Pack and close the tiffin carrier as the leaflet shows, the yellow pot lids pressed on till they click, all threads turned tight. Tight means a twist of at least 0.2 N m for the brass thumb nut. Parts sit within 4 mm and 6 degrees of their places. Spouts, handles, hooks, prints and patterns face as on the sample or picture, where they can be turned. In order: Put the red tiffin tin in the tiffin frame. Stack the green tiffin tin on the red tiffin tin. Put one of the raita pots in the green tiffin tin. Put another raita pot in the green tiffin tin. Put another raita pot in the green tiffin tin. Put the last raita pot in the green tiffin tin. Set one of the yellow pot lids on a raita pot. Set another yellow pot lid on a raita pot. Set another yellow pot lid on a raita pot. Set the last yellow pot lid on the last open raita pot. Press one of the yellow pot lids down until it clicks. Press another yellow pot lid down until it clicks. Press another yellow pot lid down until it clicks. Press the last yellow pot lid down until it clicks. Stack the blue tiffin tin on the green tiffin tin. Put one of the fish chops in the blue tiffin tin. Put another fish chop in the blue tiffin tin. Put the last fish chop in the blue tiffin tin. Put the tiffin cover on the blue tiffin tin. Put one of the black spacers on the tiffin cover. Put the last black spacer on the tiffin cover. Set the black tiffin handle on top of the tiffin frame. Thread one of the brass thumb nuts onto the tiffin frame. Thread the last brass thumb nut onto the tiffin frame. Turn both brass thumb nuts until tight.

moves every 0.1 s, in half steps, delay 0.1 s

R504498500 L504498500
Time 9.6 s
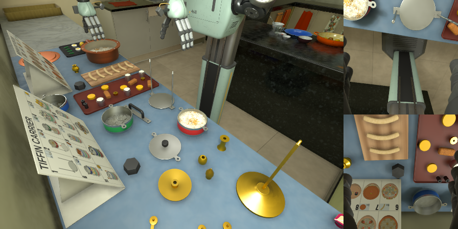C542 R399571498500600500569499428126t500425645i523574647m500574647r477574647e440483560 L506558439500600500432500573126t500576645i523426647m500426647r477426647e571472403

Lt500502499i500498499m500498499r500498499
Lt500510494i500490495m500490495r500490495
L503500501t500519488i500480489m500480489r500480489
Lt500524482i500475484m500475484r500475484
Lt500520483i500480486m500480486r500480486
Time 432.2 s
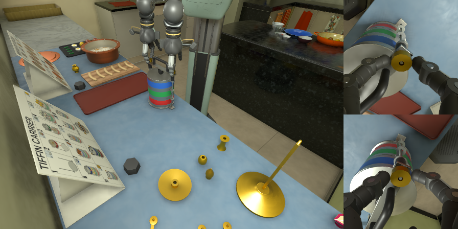C542 R477589462500600500530500595025t500477645i523598633m500521646r477603629e436484515 L505589432500600500483500402026t500523645i523397629m500480646r477402633e574493445

Rt500500501m500500501 Lt500499500m500501500
R504498503500506500500t500514495i500503498m500479492r500499501 L504498503500508500500t500486495i500503503m500521491r500497497
R504500503500540500500t500528487i500500499m500461477r500496504 L504500503501540502500t500471487i500506505m500539477r500499500
R503500501500570500500t500537478i500497503m500451463r500493506 L504500503501568502500t500463478i500506505m500549463r500503502e493480508
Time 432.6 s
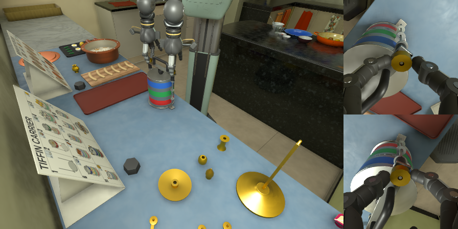C542 R478588462500600499532501595022t500478645i523598633m500518647r477602629e436484515 L505589432500600500480500402022t500522645i523397629m500482646r477402633e574493445

R503498501500552500500i500494505m500453465r500492506 L503498501500552500500i500506505m500548465r500505504
Rt500536478i500494505m500452464r500493505 Lt500464479i500506505m500548464r500506505
Rt500536479i500493505m500451464r500494505 Lt500467481i500506505m500546467r500507505
R504496503500500500500r500493504 Lt500472486i500507505m500541475r500507505
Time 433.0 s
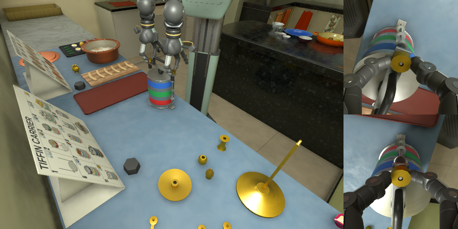C542 R477589462500600499562500579019t500481644i523595636m500517646r477594636e435486514 L505589431500600500448500414019t500519644i523404635m500483645r477406636e574490446

R504496503500506500500i500496503r500493504 L504496503498506501500t500477490i500507505m500534482r500507504
R504496503500540500500i500495503r500493504 L504496503498540501500t500483494i500506504m500526489r500506503
R504496503501570502500r500493504e500508496 L504496503501570502500m500525489r500502501
R504496503501552502500i500498501r500493504 L504498503501552502500i500501500r500503502
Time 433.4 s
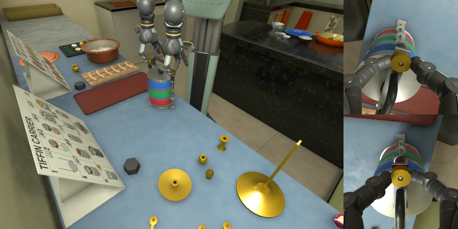C542 R478589462500600500576500565019t500481644i523588641m500517646r477586641e435487514 L505589432500600500432500426020t500520644i523412641m500483646r477416642e574487447

R504496503500520500500i500498501 Lt500479491i500499499m500531484r500504502
Ri500498501 Lt500482493i500499499m500526488r500503501
L502498504500500500500i500503501r500501500
Ri500497501r500498500 Li500504502r500501500
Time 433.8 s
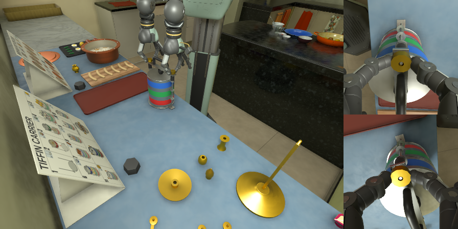C542 R478589462500600500586500551019t500481644i523585642m500517646r477580644e435488514 L505589432499600500422500438020t500520644i523413641m500483646r477419644e574487447

R504496503498506501500 L504498503500508500500i500504502r500503501
R504496503499540503500i500497501r500498500 L504498503500540500500i500505502
R504496503501570502500i500496502 L504498503498568501500
R502498504500552500500 L504498503498552501500
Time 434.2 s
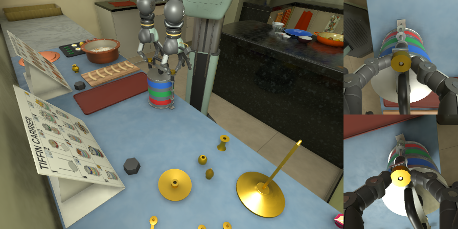C542 R478589462500600500591500540019t500481644i523582643m500517646r477578645e434488514 L505589432500600501414500448020t500520644i523417643m500483646r477421644e573486447

Li500503501r500501500
hold
L504498503500500500500
hold
R504496503500508500500 L504498503501506502500
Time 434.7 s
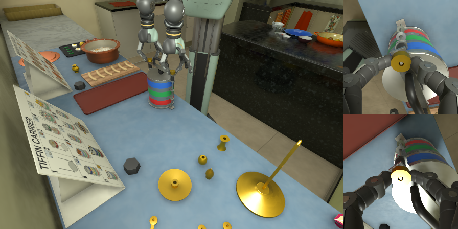C542 R478589462500600500598500519019t500481644i523578645m500517646r477577645e434490515 L505589432500600500405500470020t500520644i523422645m500483646r477423645e572484448

R504496503501542502500e505502493 L504498503501540502500
R504496503501570502500 L504498503500570500500
R504496503500552500500 L502496504500552500500
R502496504500520500500 L502498504500520500500
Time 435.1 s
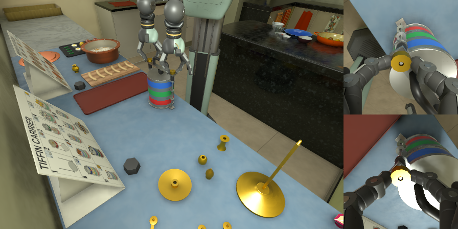C542 R478589462500600501600500491019t500481644i523578645m500517646r477577645e434491514 L505589432500600500400500497020t500520644i523422645m500483646r477422645e572482450

hold
Lt500479491m500531484
Lt500475488m500536480
Lt500472486m500540476
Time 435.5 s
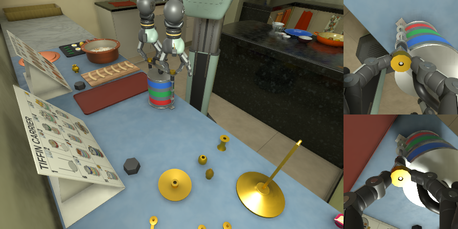C542 R478589462500600501598500482019t500481644i523578645m500517646r477577645e433491514 L505589432500600500400500505020t500520644i523422645m500483646r477422645e571482450

Lt500469483m500544471
L504498503500506500500t500464479m500549463
L504496503500522500500
L504496503500528500500
hold
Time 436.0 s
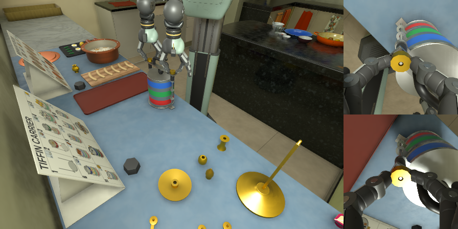C542 R478589462500600501598500482019t500481644i523578645m500517646r477577645e433491514 L505589432500600501401500513019t500519644i523422645m500483646r477422645e571481450

Lt500469483i500501501m500545470r500501501
Lt500474487i500504502m500539477r500504502
Lt500475488i500502501m500538478r500502501
Lm500537478
Lt500480492i500501501m500530485r500501501
Lt500483494i500501500m500526488
Rt500531484i500499500m500456471 Lt500486495i500499500m500522491r500499500
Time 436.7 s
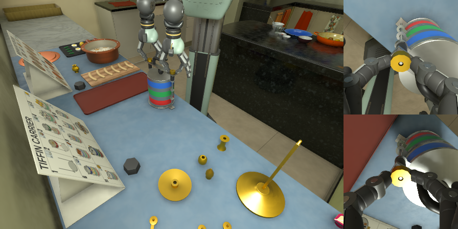C542 R478589462500600501598500482019t500481644i523578645m500517646r477577645e433491514 L505589432500600501402500519020t500520644i523425646m500483646r477425646e571481451

R503496501t500514495m500479491 Lt500494498i500499500m500510497r500500499
Rt500499500i500501500m500499500 Lt500499499i500499500m500500501r500500499
Ri500501500m500501500 Lt500500499m500499500
Rt500499500 Lt500500499i500501500
Lt500500499m500500499
Rt500498500i500503499m500502500r500503499 Lt500502500i500498499m500498499r500498500
Lt500502500i500498499m500497499
Rt500498499m500503499 Lt500502500
Ri500502499m500501500r500503499 Li500496498m500498500r500496498
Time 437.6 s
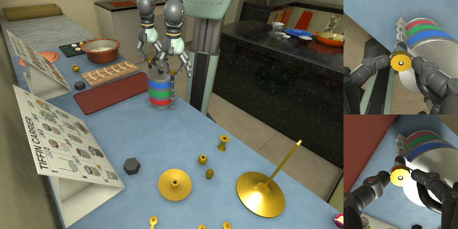C542 R478588462500600501598500482027t500477644i523582644m500522646r477580644e433491514 L505589432500600501402500519028t500524644i523423646m500478646r477423646e571481451

R504500503498498501500t500499500i500508495m500501500r500512493 L503498501500498500500i500486493r500486493
R504500503498464501500t500499501i500513491r500516491 L503498501500464500500i500483491m500499501r500486492
R501498502500422500500t500499501i500512492m500501500r500516490e506484499 L502500504498422501500t500501501i500484490r500486492
R503498501500400500500i500511492r500512492 L503500501498400501500i500489492r500489492
R504498503500394500500i500510492r500507494 L504498500500396500500i500495496r500489491e504528486
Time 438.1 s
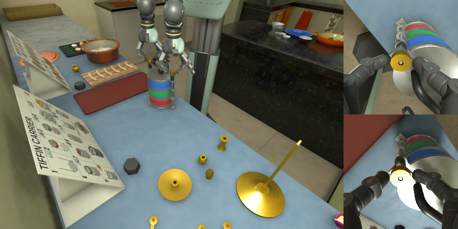C542 R477589462500600500599500511029t500476645i523592637m500523646r477595636e434490514 L505589432500600500400500490030t500524644i523407637m500477647r477410639e572483449

R503498501500392500500 L504498500500396500500i500495496r500492493
R503498501500392500500r500503497 L502498504500394500500i500495496
R501498502500394500500e512480496 L502500504500394500500
R501498502500398500500i500501499 L503498501499398498500i500496497r500498499
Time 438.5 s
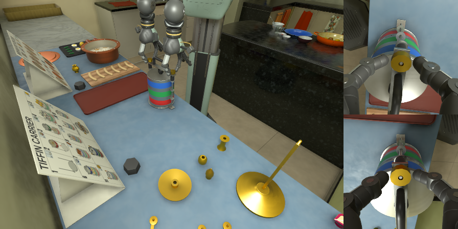C542 R478589462500600500560500580030t500475645i523601630m500523646r477601630e435486514 L505589432499600500438500422031t500525645i523403634m500476647r477399630e574489446

R504496503498430501500 L504498503499430498500i500496496
R504498503498472501500 L502500504500474500500
Li500496496
Li500496496
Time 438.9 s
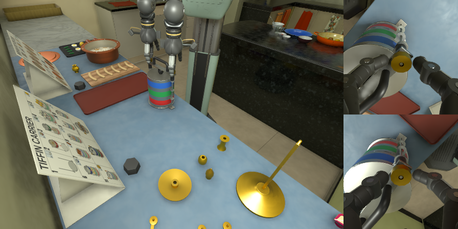C542 R478589462500600499513501599030t500475645i523602629m500523646r477602629e437483514 L505589432500600500484500401031t500525645i523401632m500476647r477397629e575493444

Lt500498500i500496496m500501500
R501498502500502500500t500504500m500496500 L503498501500500500500t500495500m500505500
R502498504 L503498501500498500500t500495500
R502498504500502500500t500504500 Lt500495500m500505500
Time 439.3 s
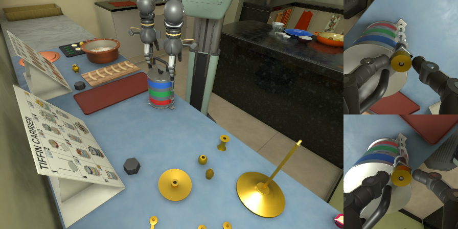C542 R477589462500600499513501599028t500476645i523602629m500522646r477602629e437483514 L505589432500600500484500401027t500523645i523401633m500479647r477397629e575493444

Rt500504500m500496500 Lt500497500m500505500
Rt500499500m500496500 Lt500488496i500497497m500518493r500502501
R504498503500502500500t500510497i500499501m500485495r500499501 L504498503500502500500t500475488i500499500m500537479r500504504
R504498503500532500500t500524489i500496504m500465482r500495504 L504498503500532500500t500466480i500503502m500548465r500506505
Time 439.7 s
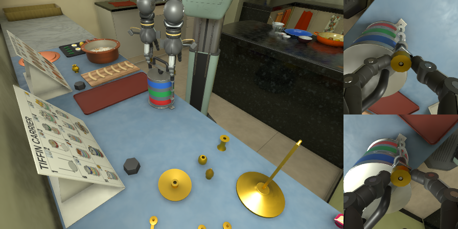C542 R477589462500600499514501599023t500478645i523602629m500519647r477602629e436483515 L505589432500600500484500401022t500521645i523402633m500482647r477399630e575493444

R503498501500568500500t500536479i500494505m500452465r500494505 L501496502498568501500t500468482i500505504m500545469r500506505
R503498501500558500500t500536478i500494505m500452464r500494505 L502496504498558501500t500467482i500506505m500546469r500506505e493482508
R503498501500526500500t500536479i500494505m500451464r500494505 L502496504500524500500t500466481i500507505m500548466r500506505
Ri500494505r500493505 Lt500466480r500507505
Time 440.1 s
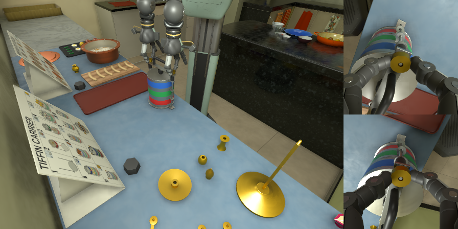C542 R477589462500600500547500588019t500481644i523597634m500518646r477596634e435486515 L505589431500600500451500413019t500519644i523406637m500483646r477405635e574491445

R504496503i500493505r500493505
R504496503500502500500r500493504 L504496503501502502500t500466481i500504503
R504496503500532500500r500493504e503500496 L504496503501532502500i500505503r500504502
R504496503498568501500i500496503r500493504 L504496503498568501500i500504502r500505503
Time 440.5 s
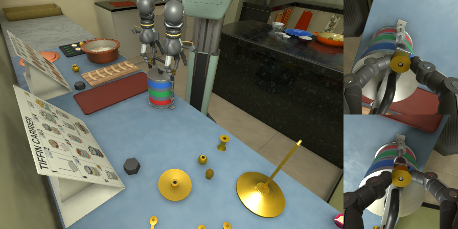C542 R477589462500600500551500586019t500481644i523589640m500518646r477588640e435486514 L505589431500600501448500415019t500519644i523412640m500482646r477411640e574490446

R504496503498558501500i500495503m500451463r500493504 L502496504498560501500i500500499r500505503
R502496504500524500500i500496502r500493504 Li500501500r500505503
Ri500499500 Li500503502
Ri500499500 Li500506503r500502501
